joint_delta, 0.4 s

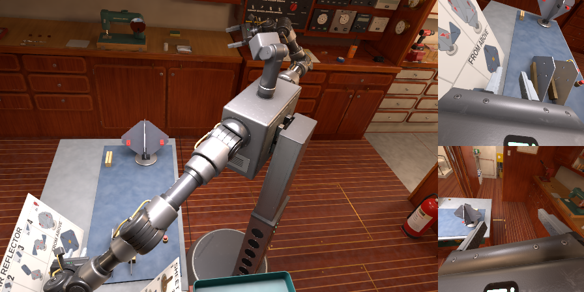R joints -3 83 54 121 -67 16 -98, 462 -450 1417, 80 48 -35, 59 -74 34, 110. L joints 13 75 -65 41 20 77 -113, 373 686 954, 57 -66 -49, -76 -65 1, 37. Torso joints 871. Base. Camera -257 989 2018, 32 -69 -64, -85 -51 13

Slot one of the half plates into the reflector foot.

R500501499500501499500500 L208493685594639447521500 B500500500
